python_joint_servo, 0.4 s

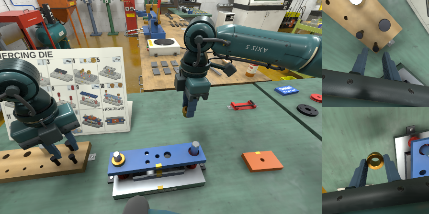R joints 100 39 -87 106 -81 96 -23, 435 -141 139, 2 -1 -100, -100 -1 -2, 34. L joints 93 56 -86 124 -85 94 -82, 370 206 92, 0 1 -100, 49 -87 0, 31. Torso joints 340. Base. Head -8 40. Camera 113 -12 427, 76 -11 -64, -14 -99 0
right.servo_j([1.747, 0.676, -1.527, 1.845, -1.414, 1.681, -0.404])
right.gripper.move(0.034)
left.servo_j([1.626, 0.976, -1.507, 2.162, -1.491, 1.649, -1.439])
left.gripper.move(0.031)
torso.move(0.340)
base.move(0.000, 0.000, 0.000)
head.move(-0.140, 0.698)

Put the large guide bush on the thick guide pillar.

right.servo_j([1.814, 0.731, -1.450, 2.134, -1.273, 1.714, -0.143])
right.gripper.move(0.000)
left.servo_j([1.625, 0.977, -1.507, 2.163, -1.492, 1.648, -1.440])
left.gripper.move(0.030)
head.move(-0.138, 0.699)
